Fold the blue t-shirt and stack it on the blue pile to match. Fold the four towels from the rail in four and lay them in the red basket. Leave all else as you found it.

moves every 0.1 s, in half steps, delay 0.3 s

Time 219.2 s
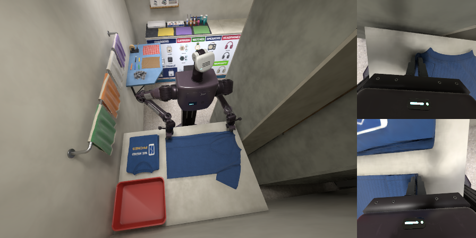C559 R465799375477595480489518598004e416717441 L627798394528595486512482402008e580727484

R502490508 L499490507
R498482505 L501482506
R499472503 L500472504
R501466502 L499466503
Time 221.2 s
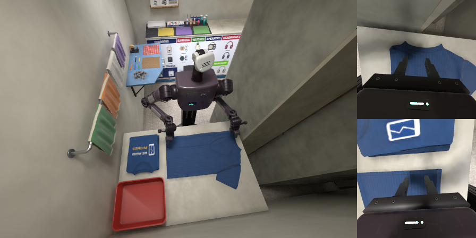C559 R468780358476596485489513599046e425730437 L625779372527596490512486402046e584743464

R508496445 L489488415501500502500e530516407
R510494444 L489488415e526510407
R510494444502500499500 L490488414e521504408
R510494444 L490488414500500500500e517498408
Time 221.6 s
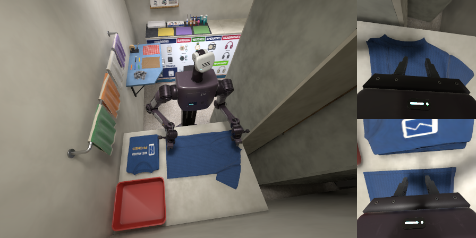C559 R470779345475596487489510599046e434740427 L623776352527596491512487402046e595750444

R510496444503500501500 L489486415
R510496444 L488486413500502500500
R509494442 L488486413
R510494444502500499500 L489488415
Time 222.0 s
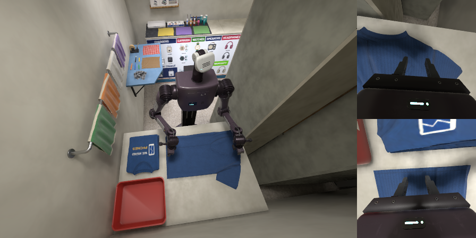C559 R473779332475596489489508599046e442745415 L620774332527596492512489401046e600751424

R510494444 L489488415500500500500
R508494445501500502500 L489486415
R507494448501500502500 L489486419
R506496469 L491492452
